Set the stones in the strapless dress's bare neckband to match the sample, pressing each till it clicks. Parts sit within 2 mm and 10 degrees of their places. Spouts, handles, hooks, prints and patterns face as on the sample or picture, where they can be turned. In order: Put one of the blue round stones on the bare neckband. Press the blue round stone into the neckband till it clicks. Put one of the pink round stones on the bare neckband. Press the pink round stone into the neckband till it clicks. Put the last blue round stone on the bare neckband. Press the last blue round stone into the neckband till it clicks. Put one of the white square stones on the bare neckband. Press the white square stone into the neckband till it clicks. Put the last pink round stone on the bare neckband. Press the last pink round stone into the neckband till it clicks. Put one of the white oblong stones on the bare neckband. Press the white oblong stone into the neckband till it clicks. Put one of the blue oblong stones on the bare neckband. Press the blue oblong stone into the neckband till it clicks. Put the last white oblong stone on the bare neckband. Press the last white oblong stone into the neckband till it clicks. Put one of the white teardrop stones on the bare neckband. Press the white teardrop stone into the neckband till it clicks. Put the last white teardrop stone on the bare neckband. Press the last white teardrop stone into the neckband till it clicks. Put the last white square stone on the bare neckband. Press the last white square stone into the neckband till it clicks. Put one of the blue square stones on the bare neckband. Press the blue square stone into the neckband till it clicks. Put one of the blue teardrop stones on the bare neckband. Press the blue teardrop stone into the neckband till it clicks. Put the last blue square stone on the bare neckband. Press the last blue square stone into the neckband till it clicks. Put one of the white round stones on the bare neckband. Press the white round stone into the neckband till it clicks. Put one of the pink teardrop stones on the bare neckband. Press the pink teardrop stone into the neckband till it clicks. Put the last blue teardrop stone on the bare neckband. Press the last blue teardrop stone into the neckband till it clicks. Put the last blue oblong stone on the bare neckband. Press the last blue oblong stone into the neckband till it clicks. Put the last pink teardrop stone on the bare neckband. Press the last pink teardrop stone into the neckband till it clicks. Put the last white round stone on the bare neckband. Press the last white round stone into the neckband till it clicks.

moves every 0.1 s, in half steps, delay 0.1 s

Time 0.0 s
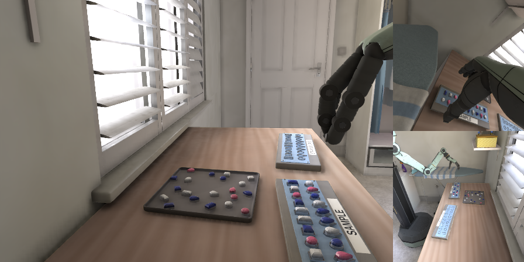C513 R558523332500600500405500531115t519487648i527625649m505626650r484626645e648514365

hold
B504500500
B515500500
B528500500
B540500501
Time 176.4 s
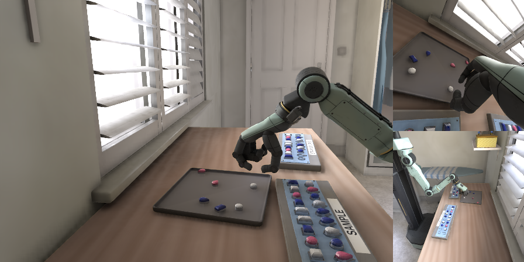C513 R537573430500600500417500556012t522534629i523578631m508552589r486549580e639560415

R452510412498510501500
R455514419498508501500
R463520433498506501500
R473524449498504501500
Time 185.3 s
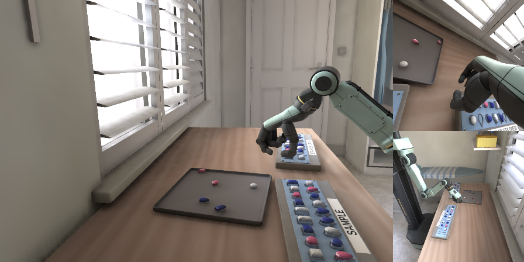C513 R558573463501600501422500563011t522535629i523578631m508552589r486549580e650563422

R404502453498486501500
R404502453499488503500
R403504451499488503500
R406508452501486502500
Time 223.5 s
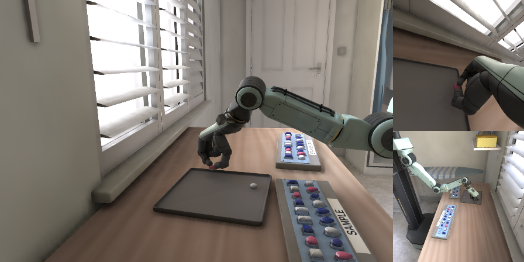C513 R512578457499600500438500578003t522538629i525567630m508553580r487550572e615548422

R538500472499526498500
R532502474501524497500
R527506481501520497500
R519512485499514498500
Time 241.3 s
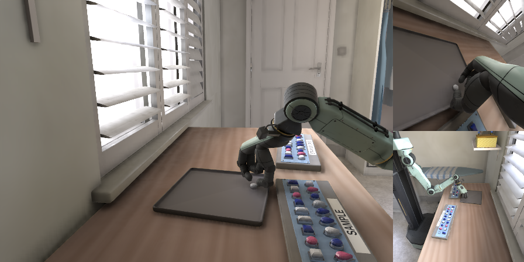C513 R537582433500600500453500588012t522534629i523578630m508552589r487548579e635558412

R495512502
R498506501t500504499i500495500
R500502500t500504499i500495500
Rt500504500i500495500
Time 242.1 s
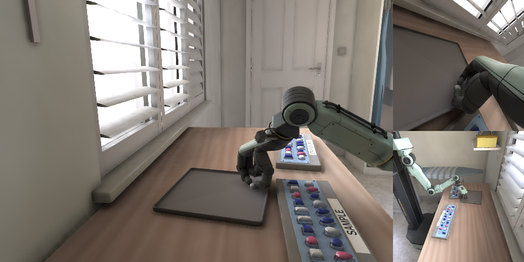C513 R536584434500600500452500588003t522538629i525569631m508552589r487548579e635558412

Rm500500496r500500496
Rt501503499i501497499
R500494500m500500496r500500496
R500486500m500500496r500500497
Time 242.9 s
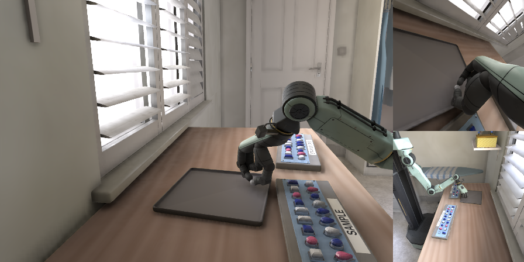C513 R537580434500600500452500588003t523538628i525568631m508552582r487549572e634558412

R524470539
R533476558
R544484572500502500500
R552492586
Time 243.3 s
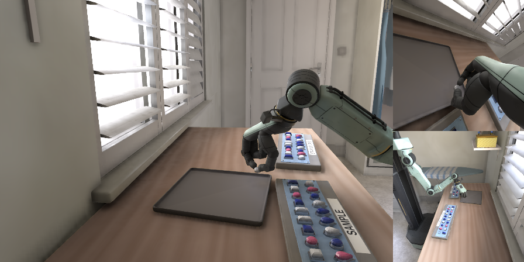C513 R543573444499600500452500588003t523538629i524568631m508552581r487550572e637559416

R554496592
R555498594502502499500
R554500592
R554502592
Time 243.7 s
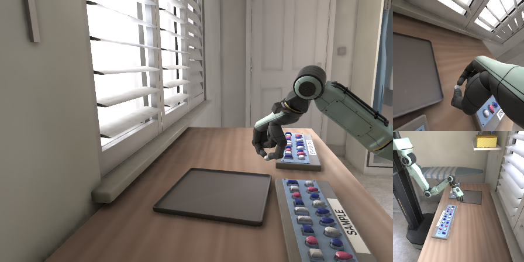C513 R555573464499600500453500588003t523538629i524568631m508552581r487550572e644561421

R554500592
R554500592502502499500
R554500592
R554500592
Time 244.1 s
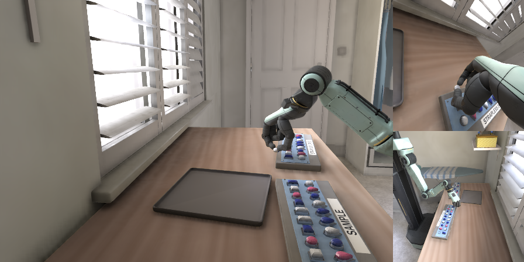C513 R565573482500600500453500588003t523538629i524568631m508552581r487550572e648562425

R554500592500502500500
R554498592
R554498592502502499500
R554500592
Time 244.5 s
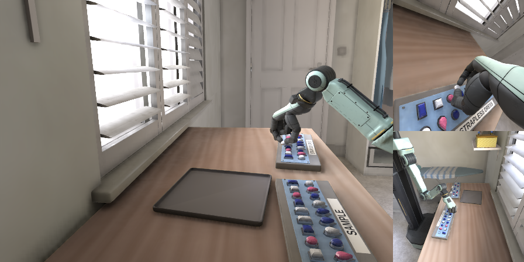C513 R578573503499600499454501589003t523538629i524568631m508552581r487550572e651562431

R554500592502502499500
R554498592
R556500591
R554500592502502499500
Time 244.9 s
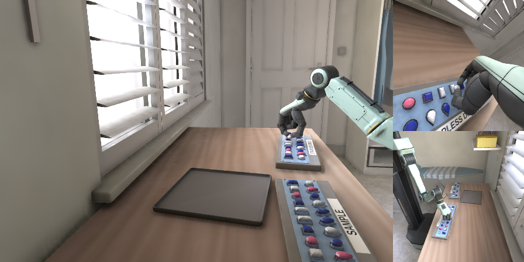C513 R590573523500600499455501589003t523538629i524568631m508552581r487550572e652560440

R553500588
R549500583
R543502571
R534506555503502501500
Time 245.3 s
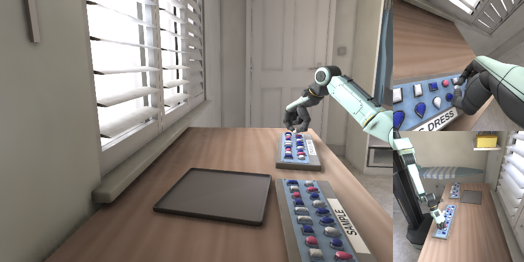C513 R601573543500600499455501589003t523538629i524568631m508552581r487550572e653556451

R524514538
R514518522
R504512509
hold
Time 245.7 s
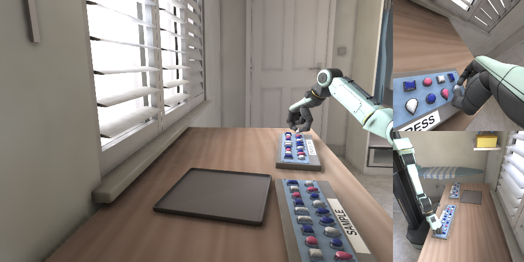C513 R607576552500600500456500590003t523538629i524568631m508552581r487550572e655555455

R500500500
hold
Rr500501499
R500508500t500501500i500499500r500500499
R500516500t500499500i500501500r500499500
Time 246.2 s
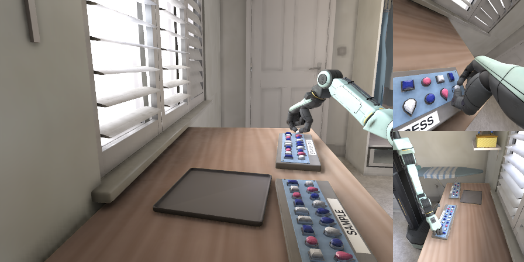C513 R607576552500600500456499590003t523538629i524568631m508552581r487550572e655555455

Rr500499501
R500498500t500498500i500502500
R500490500
R500482500i500503500m500500501r500500501
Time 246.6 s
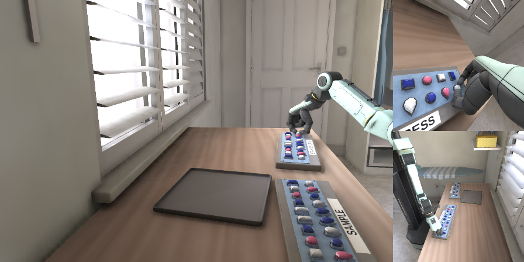C513 R607578552500600500456500590006t523536629i524570631m508552581r487549572e655555455

R501486497t500501500i499504500m500500504r500500504
Rt500502500m500500506r500499505
R500500500t500503500m500500506r500499505
Rm500500503r500500504
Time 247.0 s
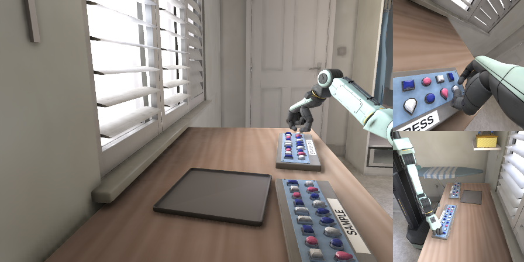C513 R607575552500600500456499590007t522537629i524574631m508552586r487548576e655555455

R499500503m500500503
R492502512
R488506521
R491520515
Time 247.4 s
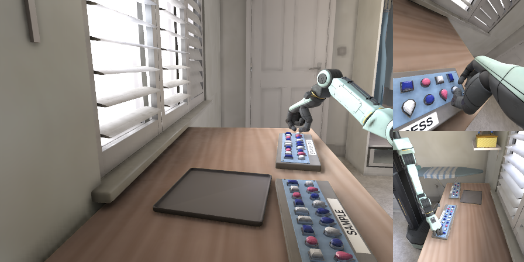C513 R606576554500600501456499590005t523539629i524574631m508552589r487549579e654554457

R499534503
R502546495
R502556495
R501554497
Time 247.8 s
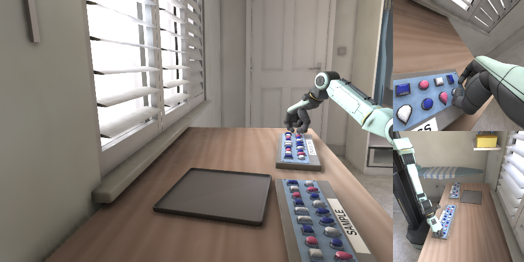C513 R606578555499600501456499590003t522540624i524574631m508552589r487549580e654554456

R502552499497500497500t500498507
Rt500497509
Rt500496510
R501544502t500493512i500501500
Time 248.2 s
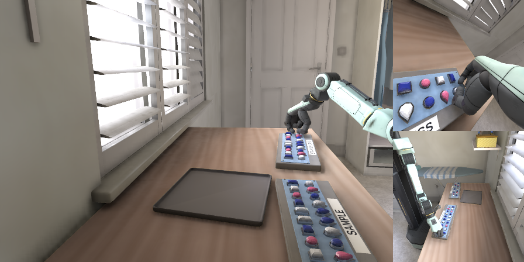C513 R606578554499600501456499590002t522542621i524574631m508552589r487549580e654554456

R501516502t501491513
R500490500t500490513
R498482490500502500500t500488511
R496480476500504500500
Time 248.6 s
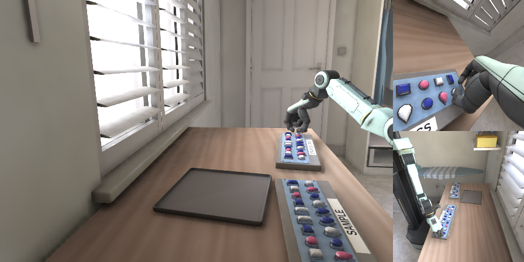C513 R606576555500600500456500590006t522539631i524575631m508552589r487549580e653554457

R490482458500506500500t500492503
R485488447502508499500t500502496
R479498435500510500500t500506493
R476500423500514500500
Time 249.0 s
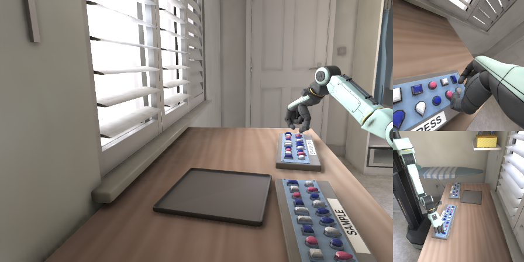C513 R604573547500600500460500592014t522531635i524575631m508552589r487549580e653556453

R476500418500514500500
R476500417498514501500
R477500420498514501500t500501499
R478502427499512498500
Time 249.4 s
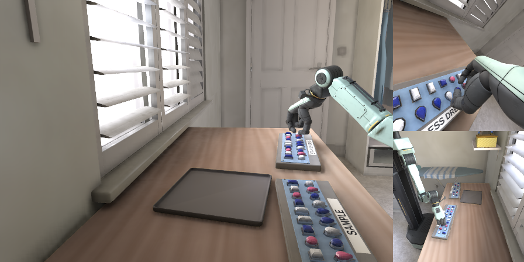C513 R598572527499600501472499596008t522536629i524575631m508552589r487549580e654561438

R480504437499510498500
R484506450497508499500
R492514467498506501500
R494516481
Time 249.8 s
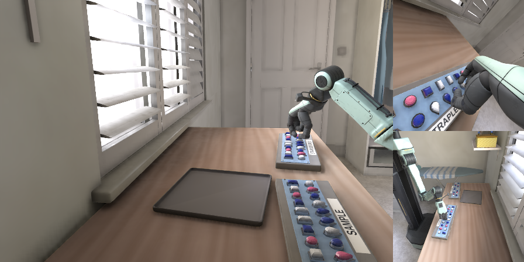C513 R594573515500600501478499598007t522537629i524575631m508552589r487549580e654562433

R495512489
R498504496
hold
hold
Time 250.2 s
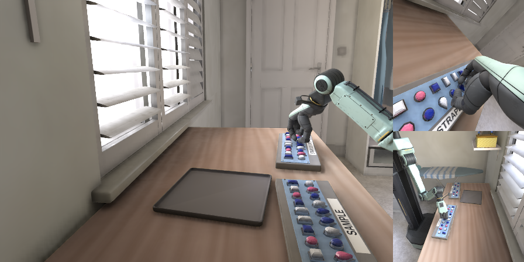C513 R593576512500600500480499598007t522537629i524575631m508552589r487549580e656563430

R502520499
R501542497
R502548495
R502560495
